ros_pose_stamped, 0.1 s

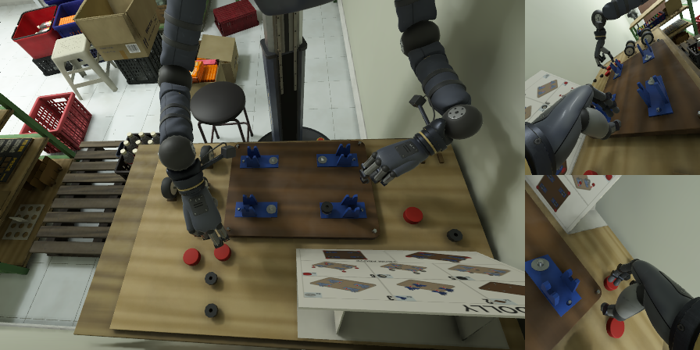R 540 -366 921, -1 0 -100, 100 7 -1, 44, tips 15 17 124, 24 76 125, 6 76 125, -10 41 66, -21 39 60. L 522 41 926, 2 -34 -94, -6 94 -34, 12, tips 15 -33 124, 23 -60 125, 6 -60 125, -10 -40 67, -21 -39 60. Camera 801 -253 1548, -51 4 -86, 25 96 -11
right_pose: {position: {x: 0.5403, y: -0.3662, z: 0.9206}, orientation: {x: -0.681, y: -0.732, z: 0.002, w: 0.002}}
right_gripper: {position: 0.0442}
right_thumb: {thumb_x: 0.0150, thumb_y: 0.0171, thumb_z: 0.1244}
right_index: {index_x: 0.0237, index_y: 0.0763, index_z: 0.1253}
right_middle: {middle_x: 0.0064, middle_y: 0.0764, middle_z: 0.1253}
right_ring: {ring_x: -0.0100, ring_y: 0.0407, ring_z: 0.0663}
right_little: {little_x: -0.0213, little_y: 0.0385, little_z: 0.0598}
left_pose: {position: {x: 0.5220, y: 0.0409, z: 0.9257}, orientation: {x: -0.033, y: 0.985, z: -0.172, w: 0.006}}
left_gripper: {position: 0.0119}
left_thumb: {thumb_x: 0.0151, thumb_y: -0.0335, thumb_z: 0.1240}
left_index: {index_x: 0.0235, index_y: -0.0602, index_z: 0.1252}
left_middle: {middle_x: 0.0060, middle_y: -0.0604, middle_z: 0.1251}
left_ring: {ring_x: -0.0097, ring_y: -0.0400, ring_z: 0.0666}
left_little: {little_x: -0.0213, little_y: -0.0394, little_z: 0.0599}

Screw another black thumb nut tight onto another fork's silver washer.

right_pose: {position: {x: 0.5824, y: -0.3870, z: 0.9194}, orientation: {x: -0.625, y: -0.781, z: -0.003, w: 0.000}}
right_gripper: {position: 0.0446}
right_thumb: {thumb_x: 0.0148, thumb_y: 0.0173, thumb_z: 0.1244}
right_index: {index_x: 0.0236, index_y: 0.0763, index_z: 0.1253}
right_middle: {middle_x: 0.0064, middle_y: 0.0765, middle_z: 0.1252}
right_ring: {ring_x: -0.0101, ring_y: 0.0408, ring_z: 0.0663}
right_little: {little_x: -0.0210, little_y: 0.0384, little_z: 0.0597}
left_pose: {position: {x: 0.5215, y: 0.0411, z: 0.9254}, orientation: {x: -0.033, y: 0.984, z: -0.172, w: 0.006}}
left_gripper: {position: 0.0121}
left_thumb: {thumb_x: 0.0151, thumb_y: -0.0337, thumb_z: 0.1239}
left_index: {index_x: 0.0236, index_y: -0.0602, index_z: 0.1251}
left_middle: {middle_x: 0.0060, middle_y: -0.0610, middle_z: 0.1252}
left_ring: {ring_x: -0.0097, ring_y: -0.0400, ring_z: 0.0668}
left_little: {little_x: -0.0211, little_y: -0.0394, little_z: 0.0600}
